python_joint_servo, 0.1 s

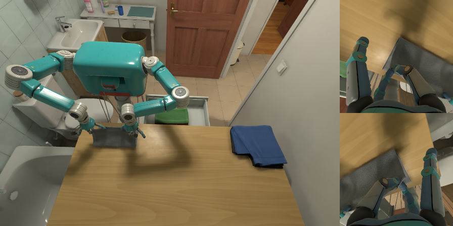R joints 112 38 -108 107 106 -57 -116, 413 -78 952, 5 2 -100, -95 -30 -5, 0, tips 0 2 121, 81 0 120, 0 15 121, -75 0 122. L joints 83 55 -77 116 -92 82 61, 411 172 953, 6 -1 -100, 95 -29 6, 0, tips 0 -2 121, 76 0 121, 0 -16 121, -76 0 122. Torso joints 447. Base. Camera 884 376 1881, -57 2 -82, -3 100 4
right.servo_j([1.951, 0.664, -1.880, 1.859, 1.851, -0.988, -2.027])
right.gripper.move(0.000)
right.move_thumb(0.000, 0.002, 0.121)
right.move_index(0.081, 0.000, 0.120)
right.move_middle(0.000, 0.015, 0.121)
right.move_ring(-0.075, 0.000, 0.122)
left.servo_j([1.444, 0.963, -1.339, 2.026, -1.607, 1.431, 1.063])
left.gripper.move(0.000)
left.move_thumb(0.000, -0.002, 0.121)
left.move_index(0.076, 0.000, 0.121)
left.move_middle(0.000, -0.016, 0.121)
left.move_ring(-0.076, 0.000, 0.122)
torso.move(0.447)
base.move(0.000, 0.000, 0.000)

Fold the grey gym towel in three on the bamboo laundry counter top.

right.servo_j([1.962, 0.662, -1.909, 1.944, 1.784, -0.936, -2.041])
right.move_thumb(0.000, 0.023, 0.101)
right.move_index(0.085, 0.000, 0.117)
right.move_middle(0.000, -0.017, 0.097)
left.servo_j([1.415, 0.988, -1.348, 2.110, -1.653, 1.400, 1.008])
left.move_thumb(0.000, -0.024, 0.102)
left.move_index(0.076, 0.000, 0.122)
left.move_middle(0.000, 0.018, 0.096)
left.move_ring(-0.075, 0.000, 0.121)
